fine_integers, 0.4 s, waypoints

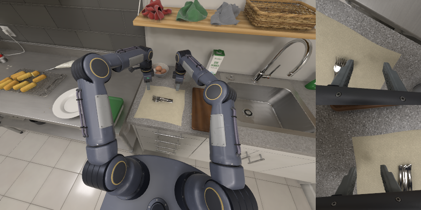R 646 -6 61, 0 0 -100, -100 0 0, 45. L 592 196 88, 0 0 -100, 92 38 0, 56. Base. Head 11 54. Camera 46 15 636, 58 12 -81, 20 -98 0
64617,-649,6083,22256,-22150,-47,4548,59176,19558,8829,-17425,-26119,32,5601,0,0,0,1986,9366

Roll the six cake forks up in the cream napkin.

64704,-682,4887,22245,-22158,-17,4548,63379,16973,5470,-20987,-23382,-26,4501,4,16,2,1986,9366
